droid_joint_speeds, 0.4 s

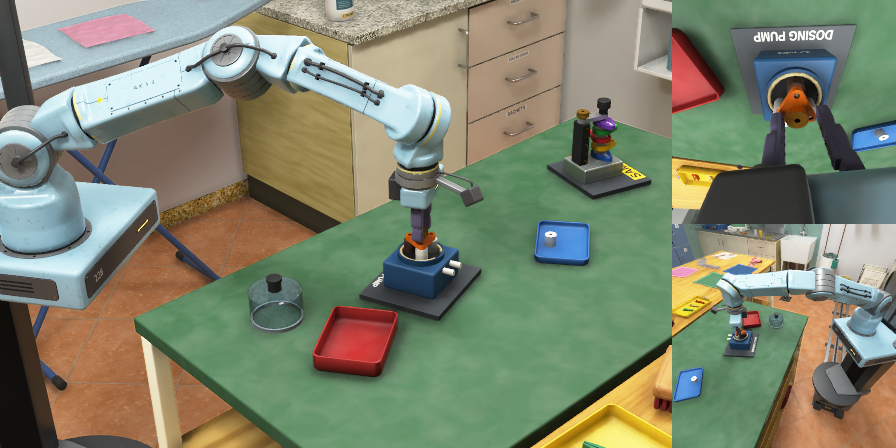R joints -16 66 -51 50 18 95 134, 745 -21 110, 0 0 -100, 7 100 0, 33. Torso joints 563. Base. Camera 1046 -1432 920, -26 84 -48, 96 27 -5

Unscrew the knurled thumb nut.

[-0.03, 0.01, -0.06, 0.02, 0.05, 0.01, 0.26, 1.00, 0.000, 0.000, 0.000, 0.000]
